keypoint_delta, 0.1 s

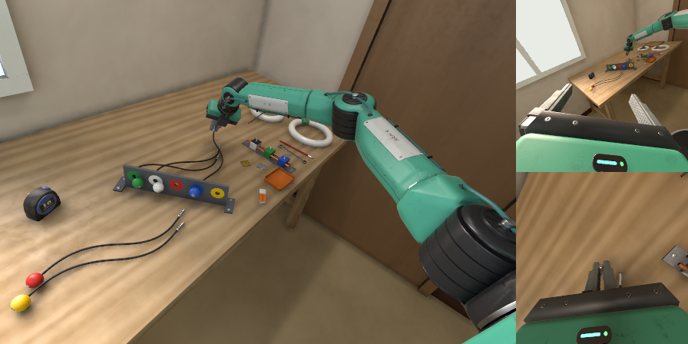R -48 577 920, -28 89 35, 95 22 20, 8. L -25 303 -175, -31 17 94, 88 42 21, 110. Camera 642, 13 63 77, 98 -20 0

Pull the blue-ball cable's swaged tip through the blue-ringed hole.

R500514518507500504493496501 L500500500500500500500500500
